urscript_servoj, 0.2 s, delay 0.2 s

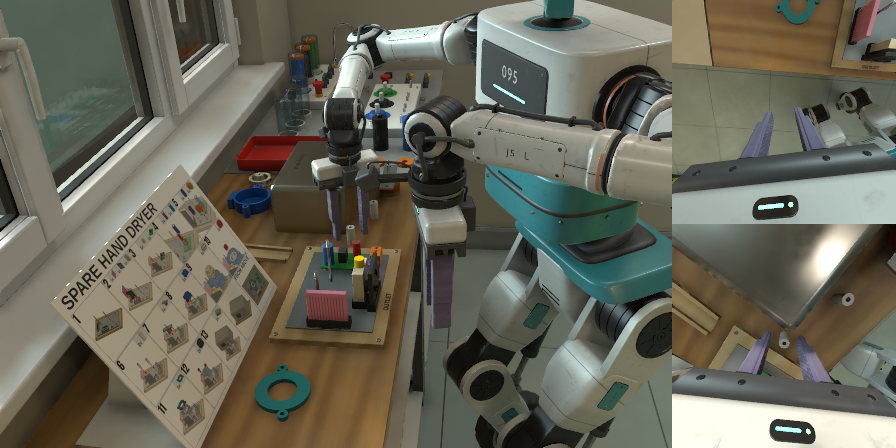R joints 72 60 -89 123 -105 83 -27, 364 -244 32, 0 0 -100, -100 0 0, 48. L joints 113 60 -104 116 103 -91 39, 399 270 198, 0 0 -100, -26 -97 0, 40. Torso joints 312. Base. Camera 712 955 764, -22 -84 -50, -95 30 -8
servoj([1.2618, 1.0510, -1.5544, 2.1431, -1.8395, 1.4441, -0.4654]) # right
rq_move(160) # right
servoj([1.9721, 1.0551, -1.8140, 2.0231, 1.7934, -1.5887, 0.6810]) # left
rq_move(175) # left
set_torso([0.312])
set_base([0.000, 0.000, 0.0000])

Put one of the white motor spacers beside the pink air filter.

rq_move(240) # right
set_base([0.000, 0.000, 0.0004])
